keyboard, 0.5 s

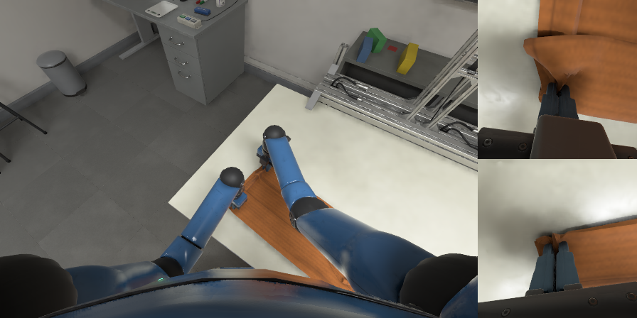R 123 841 486, -1 100 1, 76 1 -65, 7. L -20 841 315, 0 100 0, 77 0 -64, 5. Base. Head 0 58. Camera 858, 0 85 53, 100 0 0

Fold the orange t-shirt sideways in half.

R> d8 r30 s7 i2 j2 x1 L> d7 r28 s6 i2 j3
